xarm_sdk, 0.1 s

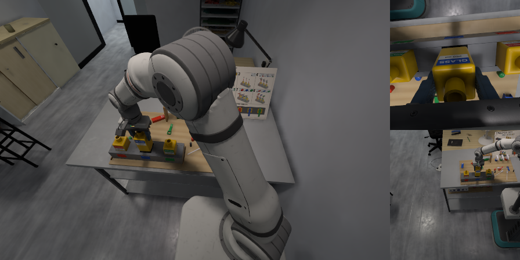R 370 435 940, 0 0 -100, -2 100 0, 53. Base. Camera -1 158 1489, 62 7 -78, 11 -99 0
arm.set_servo_cartesian([370.2, 435.4, 939.9, -179.8, 0.2, -178.7])
arm.set_gripper_position(412)
base.move(0.0, 0.0, 0.0)

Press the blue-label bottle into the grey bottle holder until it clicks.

arm.set_servo_cartesian([372.1, 435.7, 931.3, -180.2, -0.2, -178.7])
arm.set_gripper_position(313)
